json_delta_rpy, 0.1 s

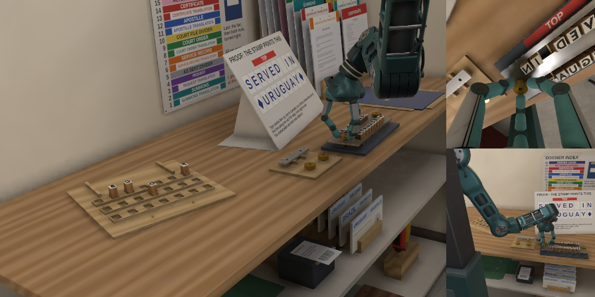R 345 -306 52, -1 1 -100, -92 -40 0, 28, tips 0 -21 152, 19 11 152, -20 12 152. Base. Camera -237 947 519, 59 -74 -34, -80 -60 -8

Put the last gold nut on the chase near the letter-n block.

{"arm": {"position": {"x": -0.7, "y": -0.1, "z": 4.8}, "grip": 0.35, "thumb": {"thumb_x": 0.0, "thumb_y": -5.7, "thumb_z": 0.0}, "index": {"index_x": 5.3, "index_y": 3.0, "index_z": 0.0}, "middle": {"middle_x": -5.2, "middle_y": 2.9, "middle_z": 0.0}}}
